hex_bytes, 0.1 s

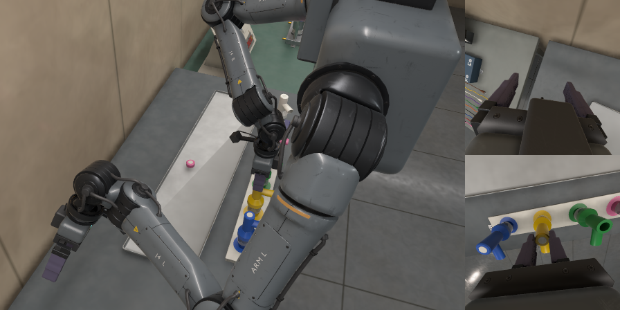R 154 859 807, 0 100 0, 25 -1 97, 28. L -286 789 492, -41 88 -25, 8 31 95, 94. Base. Camera 1010, 6 68 73, 100 -9 0

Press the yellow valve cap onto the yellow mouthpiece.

80080080080080080070D800800800800800800000800800800
